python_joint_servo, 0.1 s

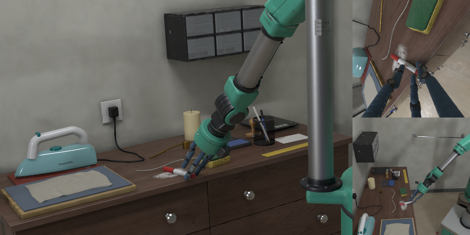R joints -53 -5 89 59 -78 -5 -79, 487 644 24, 31 56 -77, 57 -76 -32, 39. Torso joints 164. Camera -1256 156 631, 93 28 -23, 27 -96 -7
arm.servo_j([-0.920, -0.095, 1.547, 1.023, -1.364, -0.094, -1.372])
arm.gripper.move(0.039)
torso.move(0.164)

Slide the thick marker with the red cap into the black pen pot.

arm.servo_j([-0.915, -0.092, 1.569, 0.994, -1.357, -0.101, -1.377])
arm.gripper.move(0.032)
